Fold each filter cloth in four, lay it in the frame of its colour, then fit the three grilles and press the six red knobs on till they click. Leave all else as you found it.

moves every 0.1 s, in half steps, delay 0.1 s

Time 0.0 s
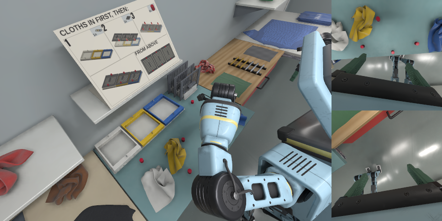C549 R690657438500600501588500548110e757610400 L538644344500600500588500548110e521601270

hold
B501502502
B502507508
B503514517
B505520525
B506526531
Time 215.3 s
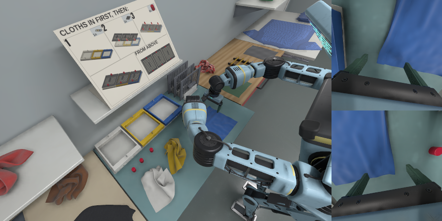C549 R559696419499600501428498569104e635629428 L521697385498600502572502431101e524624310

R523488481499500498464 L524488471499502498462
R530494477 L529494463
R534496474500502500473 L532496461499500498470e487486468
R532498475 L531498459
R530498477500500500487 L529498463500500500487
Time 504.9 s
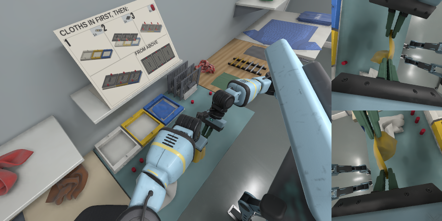C549 R530665343461583460428500569010e623629396 L518653330518597518572500431004e476589250

R497492495487500513500 L503480501498500504500
R497490495487502513500 L504476502495500503500
R495490496485502514500 L504474502497500502500
R494488494483500515500 L502474503497500502500
R494490494483500515500 L502474503495500503500e514478510
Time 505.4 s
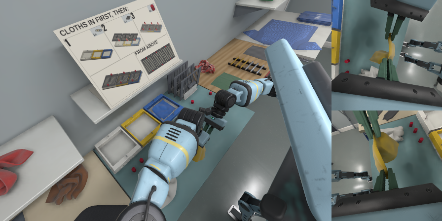C549 R529662342452573451428500570010e627633396 L519648330515598516572500430004e478586251

R494490494485500514500 L505474504496500505500
R494490494485500514500 L506474506496500505500
R493490493485500514500 L505474504496500505500
R491490494485500514500 L506474506498500504500
R490488492485502514500 L506474506497500502500
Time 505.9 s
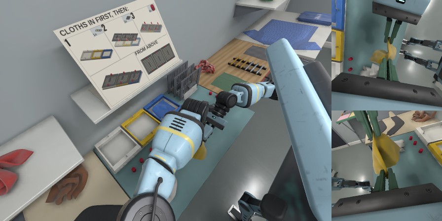C549 R528659340443558441428500569010e632639395 L520641332511599512572500430004e481581255

R492488491485502514500 L506474506495500503500
R492488491483500515500 L506476506496500505500
R492488491483500515500e507522493 L507476507496500505500
R492488491485500514500 L505476508497500502500
R492490491487500513500 L506478506497500502500
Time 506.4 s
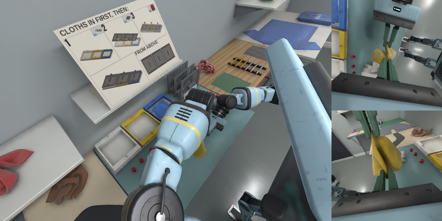C549 R525655337436538434428500570010e635646393 L522634334507599508572500430004e486577259

R493494493490500511500 L505484504498500504500
R495496496493500507500 L502486503
R498500497495500503500
L501494502
Le504492500
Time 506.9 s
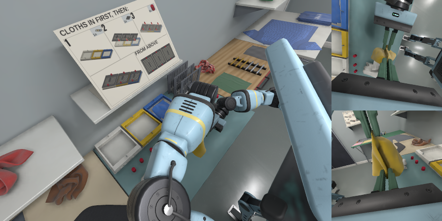C549 R524653336433527431428500570009e635650391 L522631335505600506572501430004e488576260

hold
hold
R499504498
hold
hold
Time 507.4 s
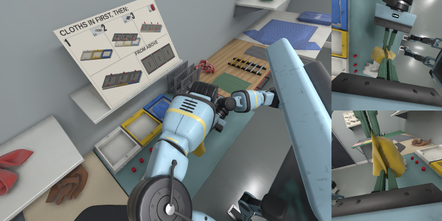C549 R524652336433527431428500570009e635650391 L523631335505600506572501430004e488575260

hold
hold
hold
R500500500500500500500
hold
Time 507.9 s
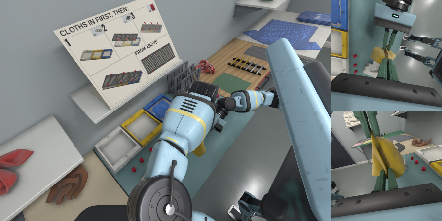C549 R524652336433527431428500570009e635650391 L523631335505600506572501430004e488575260

hold
hold
R500502500500500500522
hold
hold
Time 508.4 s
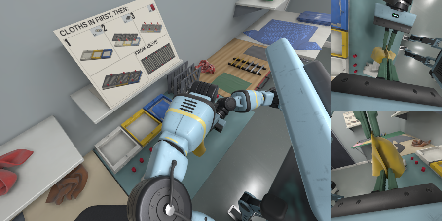C549 R524652336433527431428499570021e635650391 L523631335506600507572501430004e488575260

hold
hold
hold
hold
hold
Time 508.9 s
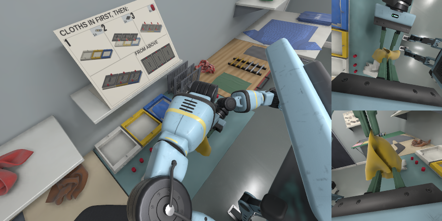C549 R524652336433527431428499570031e635650391 L523631335506600507572500430004e488575260

hold
hold
hold
hold
hold
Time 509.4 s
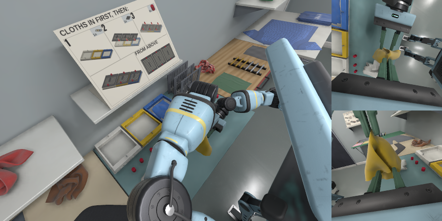C549 R524652336433527431428499570031e635650391 L523631335506600506572500430004e488575260

hold
hold
hold
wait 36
R502502499501500497500
R503504501 L500500500500498500500
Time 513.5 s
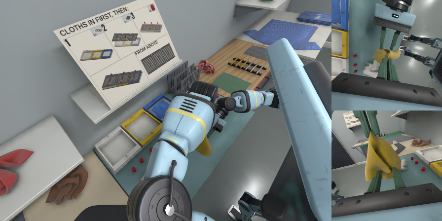C549 R524653336433528431428500570031e635650391 L523631335506600506572500430004e488575260

R505502504
R510500508 L499498498500496500500
R516496514500498500500 L499496498500494500500
R519494519 L499494498500492500500
R521494522 L499494498499490498500
